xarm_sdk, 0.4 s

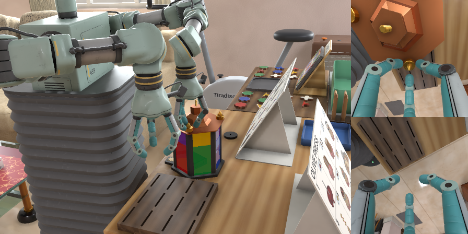R 416 -381 1020, 0 0 -100, 39 -92 0, 44, tips 0 -30 147, 26 15 147, -26 15 147. L 434 -107 958, 0 0 -100, 99 12 0, 30, tips 0 23 146, 20 -12 147, -20 -12 146. Base. Camera 664 -1075 1412, -25 88 -40, 97 24 -6
right.set_servo_cartesian([416.0, -380.8, 1020.0, 180.0, 0.1, 22.8])
right.set_gripper_position(266)
right.move_thumb(0.0, -30.2, 146.7)
right.move_index(26.2, 15.3, 146.8)
right.move_middle(-26.0, 15.0, 146.7)
left.set_servo_cartesian([433.8, -107.4, 957.7, -179.9, -0.1, 97.0])
left.set_gripper_position(182)
left.move_thumb(0.0, 22.8, 146.2)
left.move_index(20.3, -11.6, 146.5)
left.move_middle(-20.4, -11.7, 146.2)
base.move(0.0, 0.0, 0.0)

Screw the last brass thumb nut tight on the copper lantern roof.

right.set_servo_cartesian([415.9, -381.1, 1019.6, 180.0, 0.1, 22.8])
right.move_thumb(0.0, -29.5, 146.7)
right.move_index(26.1, 15.3, 146.8)
right.move_middle(-25.8, 15.2, 146.6)
left.set_servo_cartesian([434.3, -107.4, 954.2, -180.0, -0.2, 164.1])
left.set_gripper_position(184)
left.move_thumb(0.0, 22.5, 146.3)
left.move_index(20.0, -11.5, 146.3)
left.move_middle(-20.4, -11.8, 146.2)
base.move(0.2, 0.0, 0.0)
